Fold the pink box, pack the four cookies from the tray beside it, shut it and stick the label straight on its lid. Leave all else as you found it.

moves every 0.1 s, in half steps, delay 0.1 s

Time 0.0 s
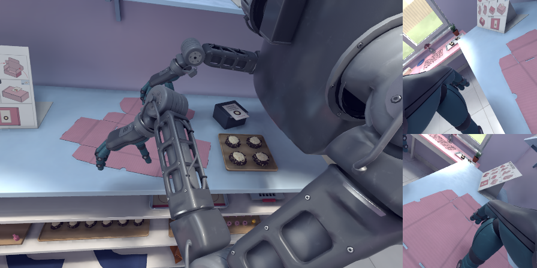C540 R475615428500600499401500489096t515488623i521606624m504606625r487607622e586572456 L463616354500600500599499512096t515512623i521394624m504394625r487393622e521591275

hold
R480502480 L506502479
R450508447 L516508446
R427510417 L524512419
R422510406 L524512413
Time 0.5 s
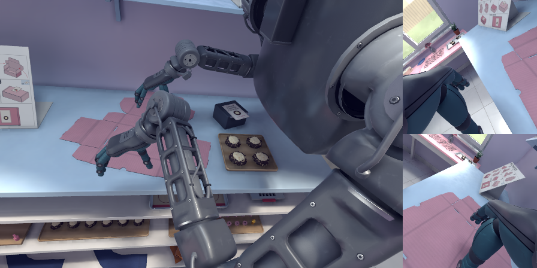C540 R467616419500600499401500489096t515488623i521606624m504606625r487607622e574581455 L466618345500600500599500512096t515512623i521394624m504394625r487393622e525591267

R432512404 L525512416e541484415
R442514399 L525512416e541478413
R460516391 L526512414e544472416
R477516386 L527514416500500500500e550468418
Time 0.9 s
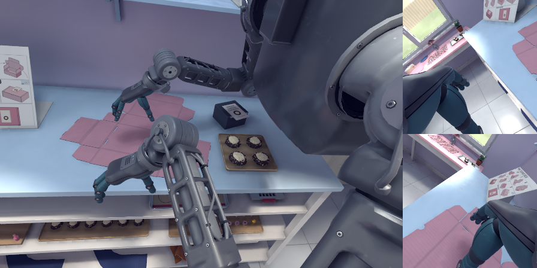C540 R455618398500600499401500489096t515488623i521606624m504606625r487607622e556593445 L471620328500600500599500512096t515512623i521394624m504394625r487393622e534587249

R503518386 L527514416e550460418
R523518387 L526512414
R546516395502500501500 L526512414
R564516404 L527512416
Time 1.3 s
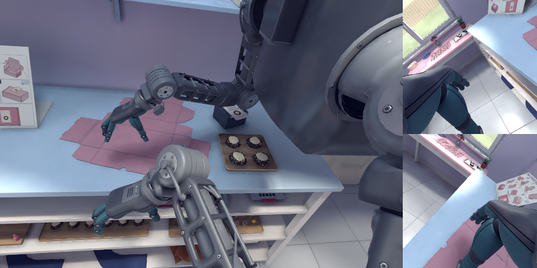C540 R458622376500600500401500489096t515488623i521606624m504606625r487607622e553598431 L477622311500600500599500512096t515512623i521394624m504394625r487393622e544578233

R578516412e533500474 L527512416
R584516418e529496492 L525512416
R567510442e522496498 L518510436
R535504470 L510504467
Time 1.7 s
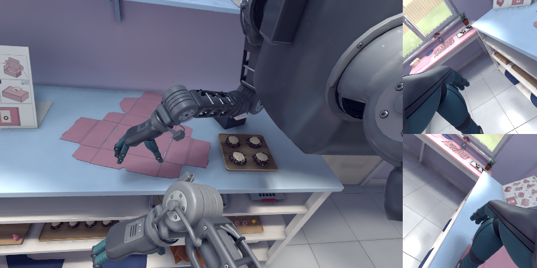C540 R474624360500600500401500489096t515488623i521606624m504606625r487607622e559597427 L482625295500600500599500511096t515512623i521394624m504394625r487393622e553564221

hold
hold
hold
hold
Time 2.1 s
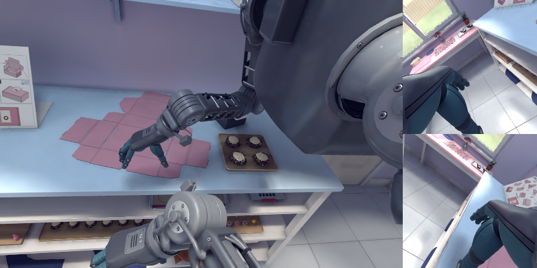C540 R475624359500600500401500489096t515488623i521606624m504606625r487607622e560597427 L482624294500600500599500511096t515512623i521394624m504394625r487393622e554563220

B501500496
B503500490
B506500483
B508500477
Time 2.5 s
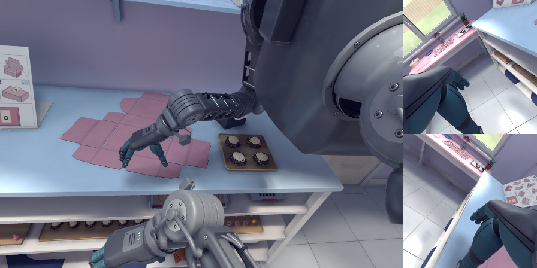C540 R474624361500600500400500491096t515488623i521606624m504606625r487607622e560597427 L480625296500600500600500509096t515512623i521394624m504394625r487393622e549563220

B510500470
B513501464
B516501457
R498500499 B519501451
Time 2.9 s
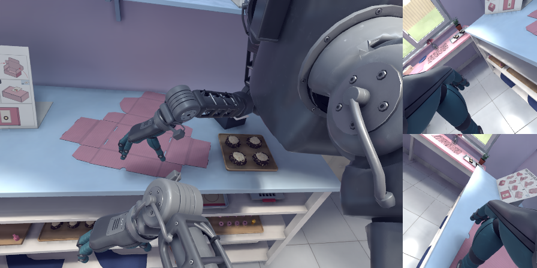C540 R470624368500600500400500501096t515488623i521606624m504606625r487607622e563597426 L470625303500600500600500499096t515512623i521394624m504394625r487393622e532563221

B521502445
B523504440
B526506435
B529507430
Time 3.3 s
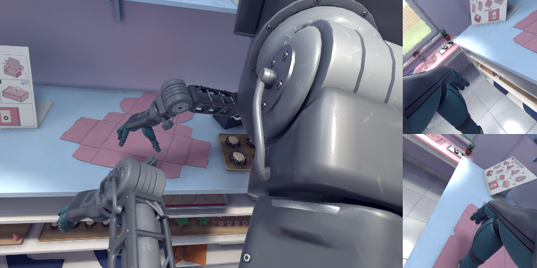C540 R465624381500600500402500517096t515488623i521606624m504606625r487607622e566597422 L454625317500600500599500483096t515512623i521394624m504394625r487393622e501563225

B531509426
B533512422
B534514419
B536517416
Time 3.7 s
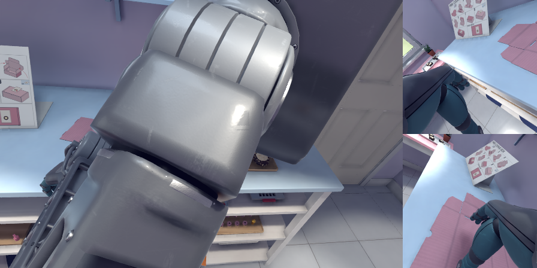C540 R460624396500600500408500538096t515488623i521606624m504606625r487607622e567597414 L435625336500600500592500462096t515512623i521394624m504394625r487393622e462563236

B536520413
B537523411
B536526410
B535529409
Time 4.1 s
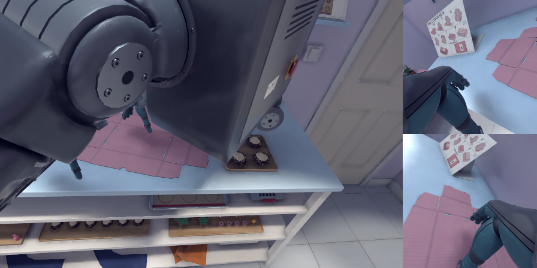C540 R457624410500600500420500560096t515488623i521606624m504606625r487607622e565597401 L418625358500600500580500440096t515512623i521394624m504394625r487393622e419563254

B533531408
B531533408
B528535409
B525536411
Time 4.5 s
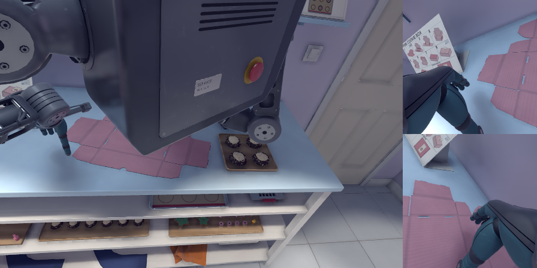C540 R457624420500600500438500578096t515488623i521606624m504606625r487607622e559597384 L406625380500600500562500422096t515512623i521394624m504394625r487393622e380563279

B522536412
B520536414
B517535417
B513534420
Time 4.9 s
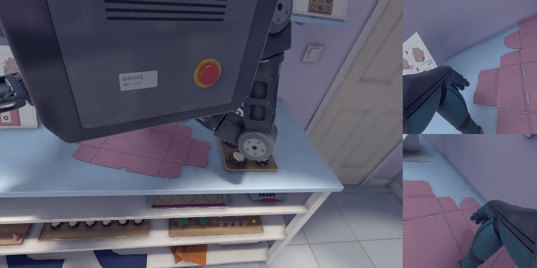C540 R459624426500600500459500591096t515488623i521606624m504606625r487607622e550597365 L400624399500600500541500409096t515512623i521394624m504394625r487393622e351563307

B510532424
B508530428
B506528432
B504525437
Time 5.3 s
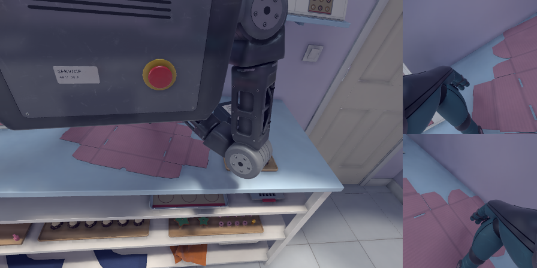C540 R464624426500600500478500598096t515488623i521606624m504606625r487607622e541597348 L401624412500600500522500402096t515512623i521394624m504394625r487393622e334563333

B502522442
B501519448
B500517454
B500515460
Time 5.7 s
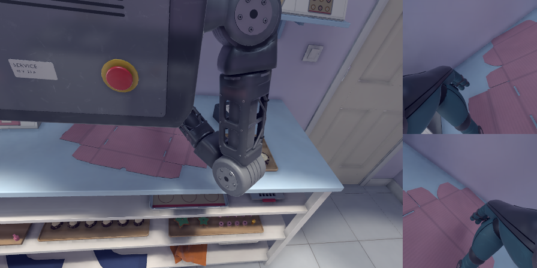C540 R469624424500600500493500600096t515488623i521606624m504606625r487607622e533597336 L404625420500600500507500400096t515512623i521394624m504394625r487393622e326563352

B500512466
B499509472
B499507479
B500505486
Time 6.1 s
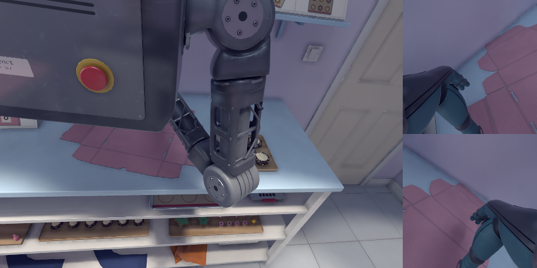C540 R472624422500600500502500600096t515488623i521606624m504606625r487607622e528597329 L407625423500600499498499400096t515512623i521394624m504394625r487393622e324563362

hold
hold
hold
hold
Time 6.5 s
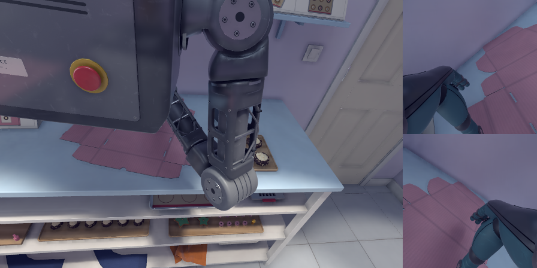C540 R472624422500600500503500600096t515488623i521606624m504606625r487607622e528597328 L407625424500600500497500400096t515512623i521394624m504394625r487393622e323563363

hold
hold
R500502500e501492498 L500502500e503496499
Re503484497 Le503490497
Re506474496 Le505484498
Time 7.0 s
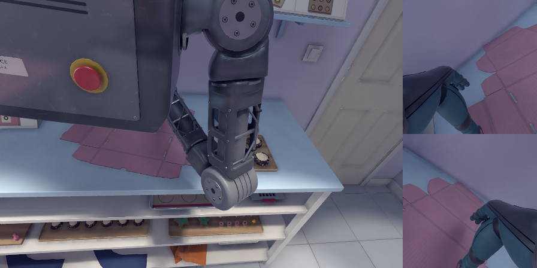C540 R472625422500600500503500600096t515488623i521606624m504606625r487607622e528596328 L407625424500600500497500400096t515512623i521394624m504394625r487393622e323562363

Re506470496 Le506482496
Re507464494 Le507478494
Re505460493 Le508476495
Re504456495 Le510472495
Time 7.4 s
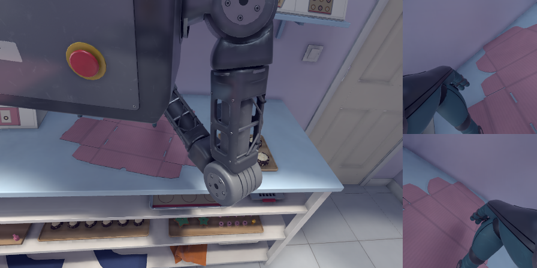C540 R472624422500600500503500600096t515488623i521606624m504606625r487607622e529589327 L407625424500600500497500400096t515512623i521394624m504394625r487393622e325558362

R502502501e506454496 Le510472495
Re505454498 Le510470495
Re503454497 Le510472495
Re501454498 Le512472496
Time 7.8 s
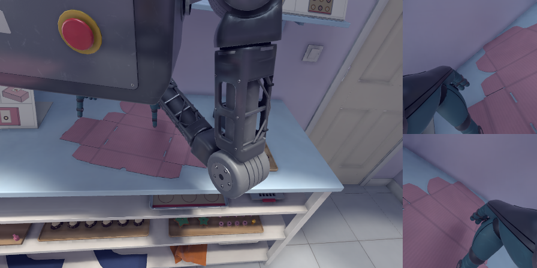C540 R472625422500600500503500600096t515488623i521606624m504606625r487607622e530580327 L407625424500600500497500400096t515512623i521394624m504394625r487393622e327552361

Re501458498 Le512472496
R500498500e500462500 Le510476497
Re500468500 Le510480497
R500498500e500472500 Le507482498
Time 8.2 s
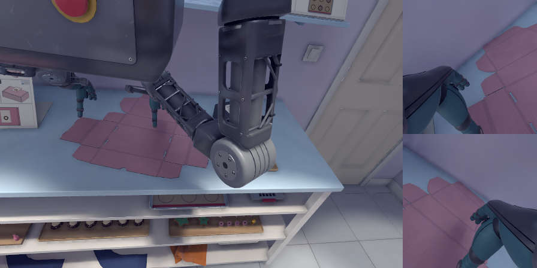C540 R472625422500600500503500600096t515488623i521606624m504606625r487607622e530572327 L407625424500600500497500400096t515512623i521394624m504394625r487393622e329547361

Re500478500 L500498500e507486498
Le504490500
hold
R500498500
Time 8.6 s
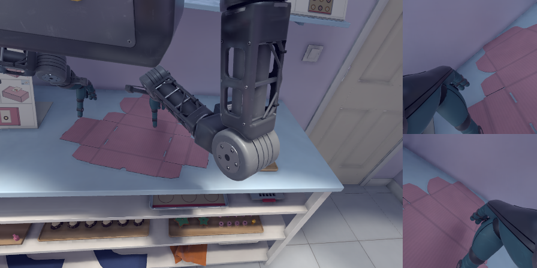C540 R472625422500600500503500600096t515488623i521606624m504606625r487607622e529569327 L407625424500600500497500400096t515512623i521394624m504394625r487393622e330545360

hold
hold
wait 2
Li499500500m500513500r500505501
Li497500500m500539491r500528499
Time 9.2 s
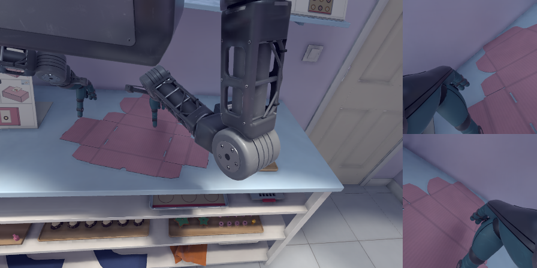C540 R472624422500600500503500600096t515488623i521606624m504606625r487607622e529569327 L407625424500600500497500400096t515512623i521394624m504394625r487393622e330545360

Li495500500m501556468r501560478
Li495500500m502546454r502559452
Lm502523460r504534447
Lm501506479r502508470
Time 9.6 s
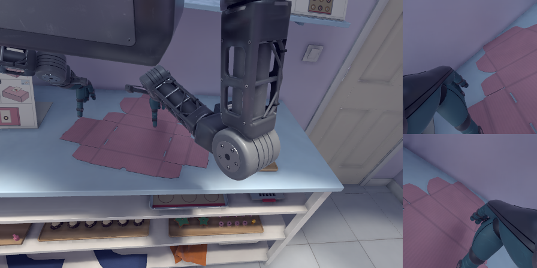C540 R472624422500600500503500600096t515488623i521606624m504606625r487607622e529569327 L407625424500600500497500400073t515512623i516395624m505454587r490458588e330545360

Lr500501491
Lr500500496
Lm500500499
Rm500498500
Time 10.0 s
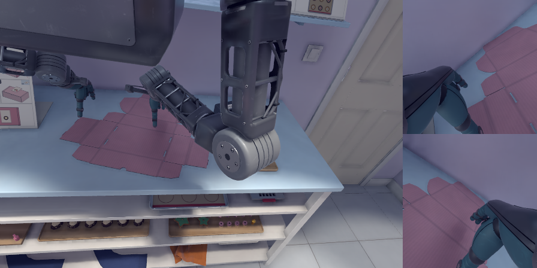C540 R472624422500600500503500600096t515488623i521606624m504606625r487607622e529569327 L407625424500600500497500400072t515512623i515395624m506456575r490460568e330545360

Ri498500500m500481499r500489501
Ri496500500m500456485r500458494
Ri495500500m502445462r502437467
Rm502458456r503449447
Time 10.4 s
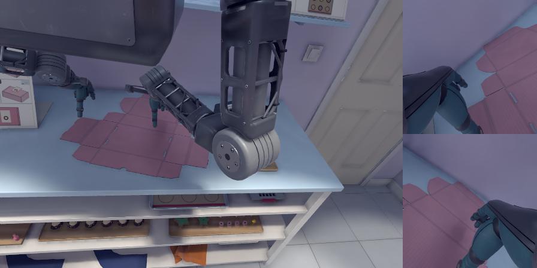C540 R472624422500600500503500600086t515488623i518605624m504573618r487578620e529569327 L407625424500600500497500400072t515512623i515395624m506456574r490460566e330545360

Ri498500500m502482469r502477457
Rr501496479
Rm500499494r500499493
Rm500500495r500500495
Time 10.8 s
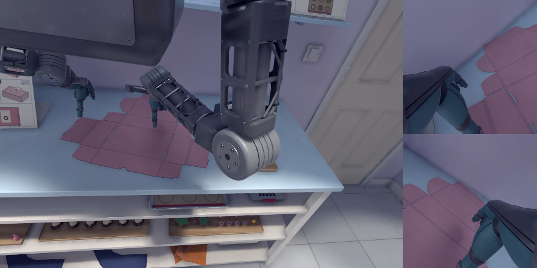C540 R472624422500600500503500600072t515488623i516605624m506544579r490540571e529569327 L407625424500600500497500400072t515512623i515395624m506456574r490460566e330545360

hold
hold
hold
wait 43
R500506472506490502500t500502501i500498501 L518504503487518501500
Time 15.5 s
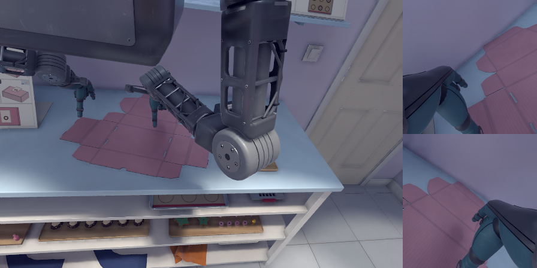C540 R472624422500600500503500600072t515488623i516606624m506544574r490540566e529569327 L407624424500600500497500400072t515512623i515395624m506456574r490460566e330545360

R502512443513482505500t500505502i500495502r500500499 L537510505475538503500
R505518425515476506500t500519504i500482504m500500497r500500497 L551510506470548506500
R503516429516476508500t500505501i500495501m501500500r501500500 L551510502474548507500
R503516430516476508500t500505501i500496501m500499500r500500501 L548510503478548509500
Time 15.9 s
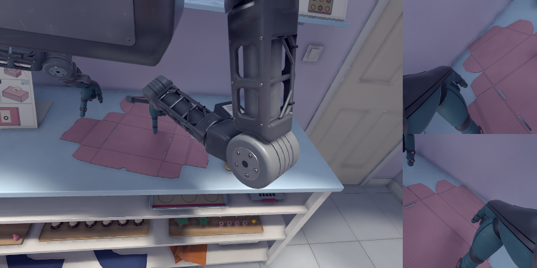C540 R472627412497600508491492599055t515499626i516594627m506544573r490540565e540563317 L414626424495599484473484405072t515512623i515395624m506456574r490460566e334546370

R504518427514476508500t500511501i500490501m500500498r500501499 L549512501482548508500
R503518429515476506500t500500499i500499499m500500501r500500501e542458458 L549512501488548508500
R503516430515476506500i500502498e531458456 L547510501493548506500
R503516429514476508500t500494498i500506498m500500502e516458451 L546510498499548502500
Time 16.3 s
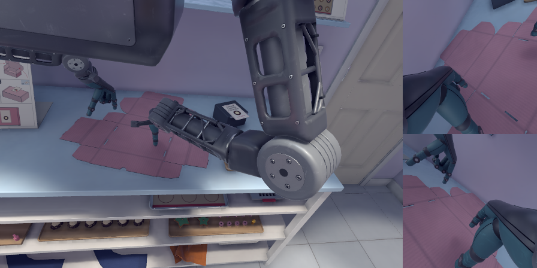C540 R473630398490598518475480595048t515503626i516589627m506543573r490540565e548554308 L423629424482596478445472421072t515512623i515395624m506456574r490460566e341548380

R503518429514478508500t500500499i500499499e498458442 L546510496505546498500
R502516437515480506500t500503499i500496498e480462439 L540510496508540495500
R498512448513482505500t500504499e450466430 L533508497508536490500
R498510454511484506500t500507500i500493500r500500499 L529508498509532488500
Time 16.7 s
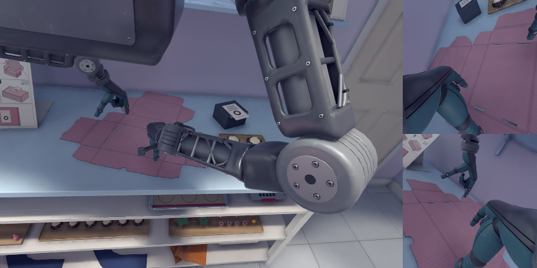C540 R473633385482595526462469587050t515502624i516590624m506543574r490540567e544546295 L432631423479597487423475441072t515512623i515395624m506456574r490460566e344549384

R500514449509484505500t501520500i501481498m500500497r500500497e344454405 L527508497509532486500
R504516439507484505500t500502497i500498495m500500501r499500500e366456435 L527508495510532485500
R505512448511482504500t499499493i499502492m500500501r500500501e428470469 L528508500511534483500
R504512444513480505500t499494492i499507493e476482485 L535508498511540476500
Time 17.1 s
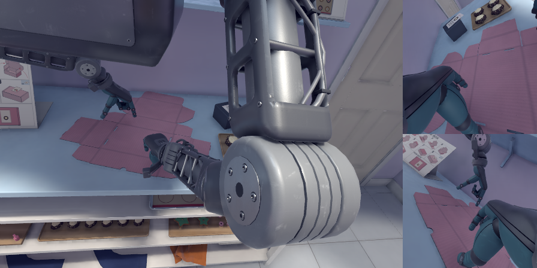C540 R473635375476592529454462580034t516513623i516579621m506543574r490540565e519538281 L438632423487599497410487459072t515512623i515395624m506456574r490460566e344548386

R503516435515478506500t499499493i499499492e507488492 L537512497510546474500
R505516431515478506500t500505493i500497497e527492497 L541510498507548481500
R505516431515476506500t501510498i501492499m500500498r500500498e542498503 L544510502503548493500
R505516431514476508500t501504495i501497495m500500499r499500500e548504508 L547510501501548498500
